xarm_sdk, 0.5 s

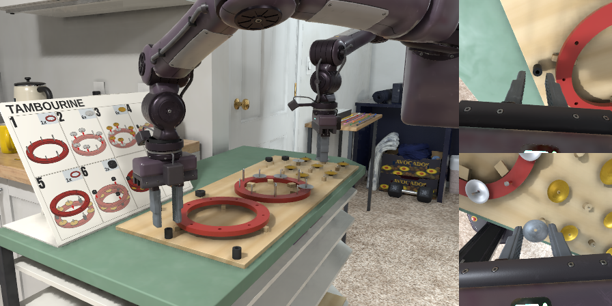R 364 -166 87, 0 -1 -100, 50 -87 0, 39. L 491 356 52, 0 0 -100, -42 -91 0, 30. Base. Camera 24 887 334, 51 -83 -22, -85 -52 0
right.set_servo_cartesian([364.5, -165.9, 86.7, 179.7, 0.2, 30.0])
right.set_gripper_position(301)
left.set_servo_cartesian([491.4, 356.0, 51.6, -180.0, 0.0, -24.9])
left.set_gripper_position(232)
base.move(0.0, 0.0, 0.0)

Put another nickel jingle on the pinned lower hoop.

right.set_servo_cartesian([366.4, -48.9, 86.6, 180.0, 0.1, 30.0])
right.set_gripper_position(226)
left.set_servo_cartesian([491.7, 356.5, 51.2, -180.0, 0.0, -24.9])
